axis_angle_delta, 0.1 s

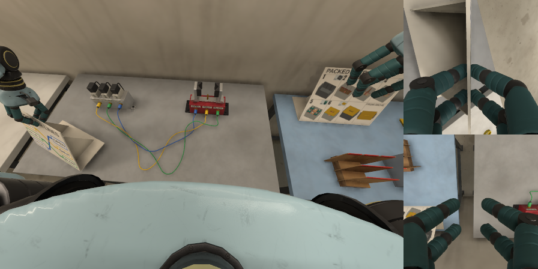R 380 -359 1270, 0 0 -100, 0 100 0, 24, tips 19 -20 131, 19 20 131, -19 20 131, -19 -20 131. L 338 666 1058, -44 19 -88, -81 34 48, 0, tips 19 4 129, 19 -8 130, -19 -8 131, -19 5 131. Base. Camera 114 6 1507, 43 3 -90, 7 -100 0

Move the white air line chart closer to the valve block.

right position: 0.0 0.0 0.0; rotation: 0.84 -0.53 -0.13 0.1; gripper: 2.4; thumb: 0.0 0.1 -0.1; index: 0.0 0.0 0.0; middle: 0.0 0.0 0.0; ring: 0.0 0.0 0.0
left position: 0.3 -1.1 1.5; rotation: -0.04 0.70 0.71 0.7; thumb: 0.0 -2.4 -1.7; index: 0.0 4.0 -3.3; middle: 0.0 3.9 -3.2; ring: 0.0 -3.9 -3.4
base: 0.0 0.0 0.0
